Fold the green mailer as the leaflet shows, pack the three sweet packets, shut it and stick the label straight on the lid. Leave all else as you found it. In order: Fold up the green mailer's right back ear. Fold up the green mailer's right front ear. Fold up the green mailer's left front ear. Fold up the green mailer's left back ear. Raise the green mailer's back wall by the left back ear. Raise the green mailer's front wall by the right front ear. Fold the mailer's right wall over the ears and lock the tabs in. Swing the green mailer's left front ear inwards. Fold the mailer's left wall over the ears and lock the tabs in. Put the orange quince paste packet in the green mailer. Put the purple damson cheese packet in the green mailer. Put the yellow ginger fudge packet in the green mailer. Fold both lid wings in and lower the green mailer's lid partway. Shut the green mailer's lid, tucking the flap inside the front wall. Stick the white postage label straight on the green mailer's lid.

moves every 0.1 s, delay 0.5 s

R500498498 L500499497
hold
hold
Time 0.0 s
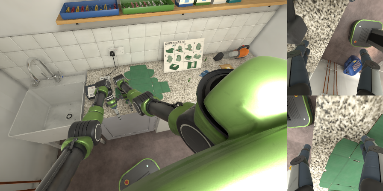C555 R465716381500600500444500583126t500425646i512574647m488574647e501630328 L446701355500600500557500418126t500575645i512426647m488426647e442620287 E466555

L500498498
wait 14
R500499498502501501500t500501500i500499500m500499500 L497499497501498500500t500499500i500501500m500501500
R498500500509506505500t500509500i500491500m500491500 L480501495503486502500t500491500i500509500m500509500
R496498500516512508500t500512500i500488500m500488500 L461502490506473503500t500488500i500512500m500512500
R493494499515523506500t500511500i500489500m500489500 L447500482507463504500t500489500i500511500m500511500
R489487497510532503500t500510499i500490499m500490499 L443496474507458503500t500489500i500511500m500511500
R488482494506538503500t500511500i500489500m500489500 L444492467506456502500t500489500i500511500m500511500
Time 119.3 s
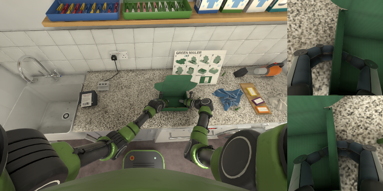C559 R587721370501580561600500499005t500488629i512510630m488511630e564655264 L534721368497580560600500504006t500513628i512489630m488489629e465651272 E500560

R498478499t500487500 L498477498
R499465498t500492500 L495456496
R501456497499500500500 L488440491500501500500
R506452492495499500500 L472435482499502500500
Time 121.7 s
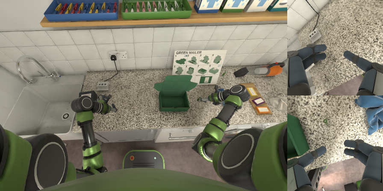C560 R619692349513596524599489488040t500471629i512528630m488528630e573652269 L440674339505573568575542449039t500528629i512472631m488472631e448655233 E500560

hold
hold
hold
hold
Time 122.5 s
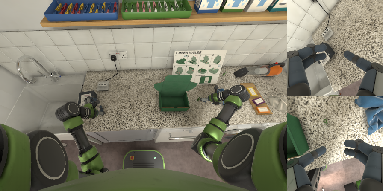C560 R618692349514596524599489488040t500471629i512528630m488528630e573652269 L425671336499566575567556452039t500528629i512472631m488472631e453654231 E500560

hold
L499499499
hold
hold
Lt500502502i500498501m500498501
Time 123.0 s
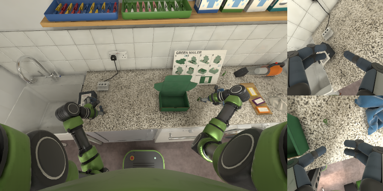C560 R618692349514596524599489488040t500471629i512528630m488528630e573652269 L425671336499566575567556452039t500528629i512472631m488472630e453654231 E500560

Lt500512510i500490509m500490509
Lt500528517i500473516m500473516
Lt500537515i500461515m500461515
Lt500531508i500465507m500465507
hold
Lt500511499i500492499m500492499
hold
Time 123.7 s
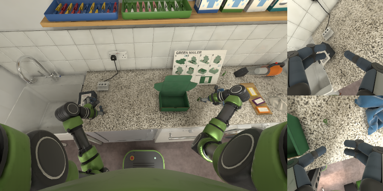C560 R618692349514596524599489488040t500471629i512528630m488528630e573652269 L425671336499566575567556452044t500532632i512470633m488470633e453654231 E500560

Li500499500
Rt500499502i500501502m500501502
Rt500489510i500510510m500510510
Rt500473516i500526516m500526516
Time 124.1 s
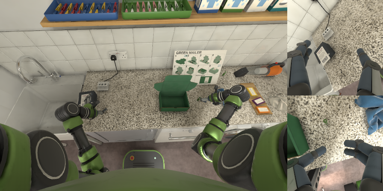C560 R618692349514596524599489488040t500471629i512528630m488528630e573652269 L425671336499566576567556452123t500569647i512429647m488429647e453654231 E500560

Rt500463514i500539514m500539514
Rt500468508i500535507m500535507
Rt500482502m500521501
Rt500490499i500509499m500508499
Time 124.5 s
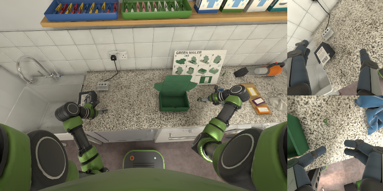C560 R618692349514596524599489488042t500470630i512529631m488529631e573652269 L425671336499566575567556452126t500576646i512426647m488426647e453654231 E500560

hold
hold
Rm500501500 B497498500
B487492500
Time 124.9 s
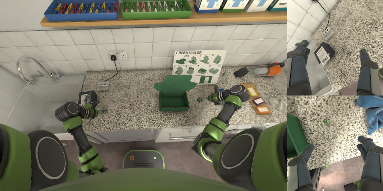C560 R618692349514596524599489488121t500432647i512569647m488570647e573652269 L425671336499566575567556452126t500576646i512426647m488426647e453654231 E500560

B474483500
B466477500
B465477500
B472482500
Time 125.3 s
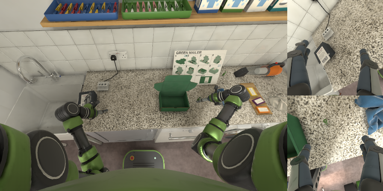C560 R618692349514596524599489488126t500426646i512574647m488573647e573652269 L425671336499566575567556452126t500576646i512426647m488426647e453654231 E500560

B485490500
B497495500
B502492500
B503483500
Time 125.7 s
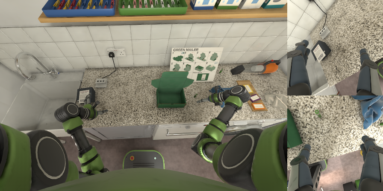C560 R619692347514596524599489488126t500426646i512574647m488574647e573652269 L426671334500566575567556451126t500576646i512426647m488426647e453654231 E500560

B502474500
B501466500
B501458500
B501452500
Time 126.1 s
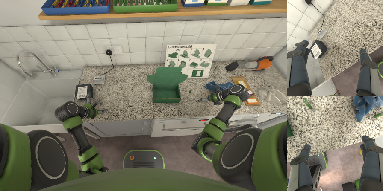C559 R617692351513596525599489488126t500426646i512574647m488574647e571652271 L424671337499565576567557452126t500576646i512426647m488426647e451655234 E500560

B502448501
B503444501
B503440501
B503438501
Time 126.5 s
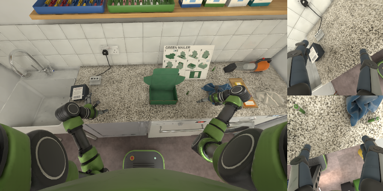C560 R620692348514596524599489488126t500426646i512574647m488574647e573652268 L426671335500566575567556451126t500576646i512426647m488426647e452654230 E500560

B503437501
B502436501
B502436501
L499500499 B502439500
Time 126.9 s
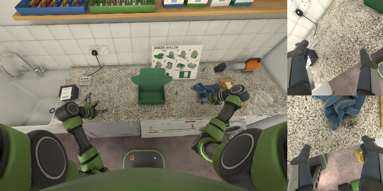C560 R619692349514596524599489488126t500426646i512574647m488574647e570652269 L425671336499566575567556452126t500576646i512426647m488426647e450655231 E500560

B502442500
B502446501
B503451501
B502457500
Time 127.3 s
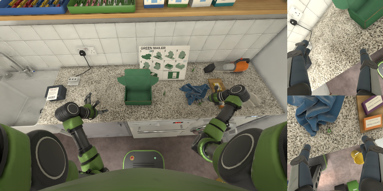C560 R618692349514596524599489488126t500426646i512574647m488574647e569652268 L425671336499566576567556452126t500576646i512426647m488426647e449654231 E500560

B501464500
B501471500
B501478500
B501486500
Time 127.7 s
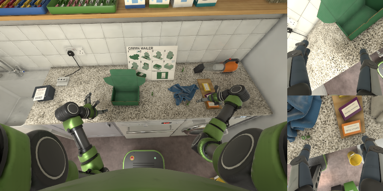C560 R618692349513596524599489488126t500426646i512574647m488574647e569652268 L424671336499566575567557452126t500576646i512426647m488426647e449654231 E500560

hold
B508495501
B518491501
B525487500
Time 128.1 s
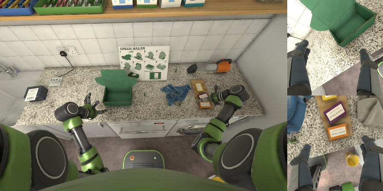C560 R618692349513596524599489488126t500426646i512574647m488574647e570652269 L424671336499566576567557452126t500576646i512426647m488426647e450654231 E500560

B520489500
hold
hold
hold
